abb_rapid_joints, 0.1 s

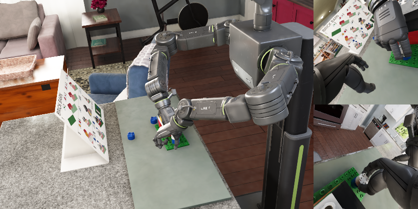R joints 85 21 -103 93 113 -47 -51, 437 54 65, 0 1 -100, -32 95 1, 25, tips 13 21 104, 20 59 105, 5 58 105, -8 36 47, -18 35 43. L joints 105 55 -124 120 56 -39 51, 489 163 92, 0 0 -100, -85 52 0, 45, tips 12 -11 104, 20 -68 105, 5 -68 105, -8 -34 55, -17 -33 50. Torso joints 811. Base. Camera 670 1156 853, -13 -86 -50, -97 21 -9
T_ROB_R: MoveAbsJ [85.2,21.2,-103.3,92.6,113.5,-47.1,-51.0], vmax, fine, tool0;
T_ROB_R: g_MoveTo 24.6;
T_ROB_R: Set_thumb [13.1,21.3,104.0];
T_ROB_R: Set_index [20.3,58.6,105.2];
T_ROB_R: Set_middle [4.8,58.5,105.0];
T_ROB_R: Set_ring [-8.5,36.0,47.2];
T_ROB_R: Set_little [-18.2,34.9,42.6];
T_ROB_L: MoveAbsJ [104.6,55.2,-123.7,120.1,55.5,-38.8,51.1], vmax, fine, tool0;
T_ROB_L: g_MoveTo 44.8;
T_ROB_L: Set_thumb [12.4,-10.7,104.4];
T_ROB_L: Set_index [19.7,-68.1,105.3];
T_ROB_L: Set_middle [5.4,-68.0,104.9];
T_ROB_L: Set_ring [-8.2,-34.1,55.5];
T_ROB_L: Set_little [-17.5,-33.1,50.1];
Set_torso [811.1];
Set_base [0.0,0.0,0.0];

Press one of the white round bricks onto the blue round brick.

T_ROB_R: MoveAbsJ [84.7,21.2,-103.1,92.3,113.8,-47.8,-52.3], vmax, fine, tool0;
T_ROB_R: g_MoveTo 9.7;
T_ROB_R: Set_thumb [14.8,40.5,98.0];
T_ROB_R: Set_index [18.9,48.1,102.4];
T_ROB_R: Set_middle [4.7,48.9,101.4];
T_ROB_R: Set_ring [-8.9,35.5,46.8];
T_ROB_R: Set_little [-17.9,34.9,42.6];
T_ROB_L: g_MoveTo 45.1;
T_ROB_L: Set_thumb [12.5,-10.6,104.4];
T_ROB_L: Set_index [19.5,-68.3,105.3];
T_ROB_L: Set_middle [5.4,-68.1,104.9];
T_ROB_L: Set_ring [-8.2,-34.0,55.6];
T_ROB_L: Set_little [-17.7,-33.2,49.8];
